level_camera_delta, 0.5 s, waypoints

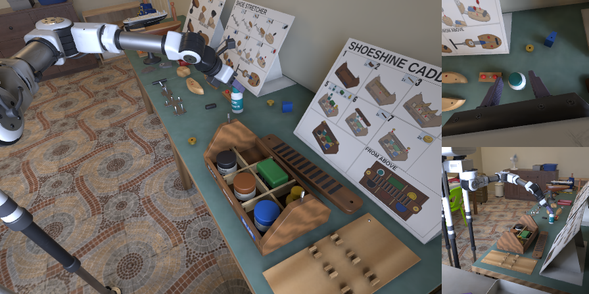R 11 411 783, 51 77 40, 62 0 -79, 54. Base. Camera 514, -6 66 75, 100 9 0

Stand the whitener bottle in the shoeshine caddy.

R503508503500500500460 B500500500
